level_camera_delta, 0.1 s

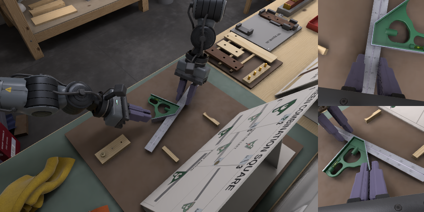R -48 560 412, 79 59 17, 19 3 -98, 6. L 76 588 503, -23 90 -37, -85 0 53, 25. Base. Camera 622, -1 78 63, 100 1 0

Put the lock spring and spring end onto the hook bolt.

R498500501499524504494 L484498481499500500475
